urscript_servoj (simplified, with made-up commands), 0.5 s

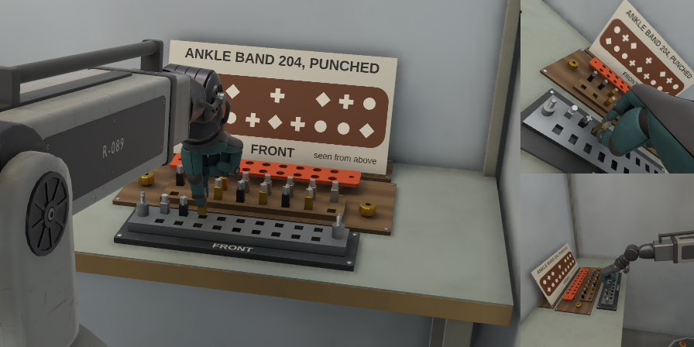R joints -17 80 57 2 -41 -4, 659 210 55, 3 1 -100, 94 34 3, 0, tips 15 38 121, 16 60 122, 7 32 70, -7 29 65, -17 31 57. Torso joints 696. Base. Camera -280 -465 604, 78 48 -41, 53 -84 3
servoj([-0.2999, 1.3899, 0.057, 0.0404, -0.7156, -0.0661])
rq_move(255)
set_thumb([0.015, 0.038, 0.121])
set_index([0.016, 0.060, 0.122])
set_middle([0.007, 0.032, 0.070])
set_ring([-0.007, 0.029, 0.065])
set_little([-0.017, 0.031, 0.057])
set_torso([0.696])
set_base([0.000, 0.000, 0.0000])

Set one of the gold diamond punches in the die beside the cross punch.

servoj([-0.2997, 1.3711, 0.060, 0.0413, -0.6970, -0.0676])
rq_move(254)
set_thumb([0.016, 0.049, 0.117])
set_index([0.017, 0.050, 0.119])
set_middle([0.007, 0.032, 0.069])
set_ring([-0.008, 0.029, 0.064])
set_little([-0.016, 0.031, 0.058])
